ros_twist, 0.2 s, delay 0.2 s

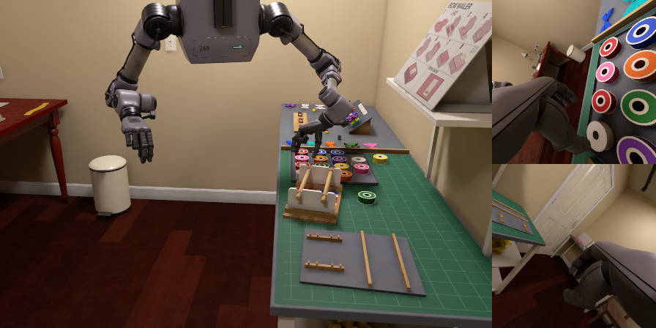R 410 -310 217, 42 0 -91, 88 25 41, 30, tips 15 24 124, 22 69 125, 5 69 126, -11 40 66, -27 38 59. L 186 302 99, 19 -34 -92, 87 50 -1, 73, tips 15 -3 125, 24 -90 126, 5 -91 125, -11 -40 66, -27 -38 59. Base. Camera 1611 -312 670, -90 24 -38, 25 97 0

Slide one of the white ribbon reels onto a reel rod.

right_twist: {linear: {x: 0.000, y: 0.000, z: 0.000}, angular: {x: 0.00, y: 0.00, z: 0.00}}
right_gripper: {position: 0.030}
right_thumb: {thumb_x: 0.000, thumb_y: 0.000, thumb_z: 0.000}
right_index: {index_x: 0.000, index_y: 0.000, index_z: 0.000}
right_middle: {middle_x: 0.000, middle_y: 0.000, middle_z: 0.000}
right_ring: {ring_x: 0.000, ring_y: 0.000, ring_z: 0.000}
right_little: {little_x: 0.000, little_y: 0.000, little_z: 0.000}
left_twist: {linear: {x: 0.000, y: 0.000, z: 0.000}, angular: {x: 0.00, y: 0.00, z: 0.00}}
left_gripper: {position: 0.073}
left_thumb: {thumb_x: 0.000, thumb_y: 0.000, thumb_z: 0.000}
left_index: {index_x: 0.000, index_y: 0.000, index_z: 0.000}
left_middle: {middle_x: 0.000, middle_y: 0.000, middle_z: 0.000}
left_ring: {ring_x: 0.000, ring_y: 0.000, ring_z: 0.000}
left_little: {little_x: 0.000, little_y: 0.000, little_z: 0.000}
cmd_vel: {linear: {x: 0.006, y: 0.005}, angular: {z: -0.14}}
